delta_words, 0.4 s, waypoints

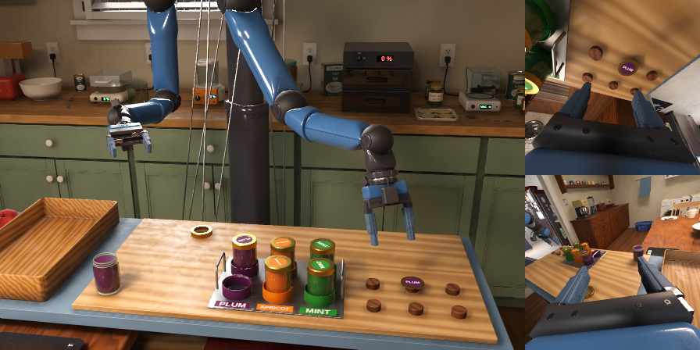R -377 485 1495, 36 17 -92, -93 0 -36, 86. L 285 589 1135, 13 91 -39, 99 -9 11, 74. Base. Camera 731, -1 36 93, 100 2 0

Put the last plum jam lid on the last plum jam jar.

R right 0 L right 53 down 10 near 13 tipnear 10 ccw 12 tipleft 3 B500500500
